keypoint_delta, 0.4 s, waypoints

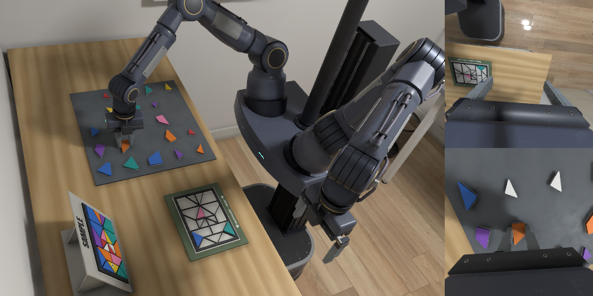R -163 979 925, 0 100 0, 93 0 36, 26. L 323 728 473, 0 100 0, 43 0 -90, 110. Base. Camera 1000, 12 71 69, 99 -16 0

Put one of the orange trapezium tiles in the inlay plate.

R501489500508500502491500495 L500500500 B500500500
